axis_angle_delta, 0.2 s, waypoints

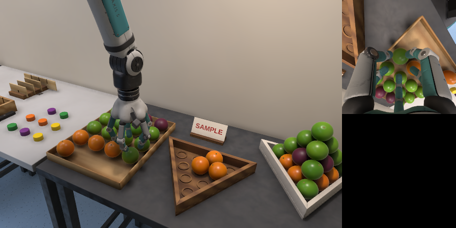R 525 99 941, 1 0 -100, -26 97 -1, 57, tips 0 -36 147, 35 -11 147, 22 29 146, -22 29 147, -34 -11 147. Base. Camera 194 -467 1404, 57 66 -49, 77 -64 4

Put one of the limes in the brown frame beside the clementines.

position: -0.4 0.5 -0.8; rotation: 0.84 0.54 0.03 0.2; gripper: 5.7; thumb: 0.0 0.0 0.0; index: 0.0 0.0 0.0; middle: 0.0 0.0 0.0; ring: 0.0 0.0 0.0; little: 0.0 0.0 0.0
base: 0.0 0.0 0.0
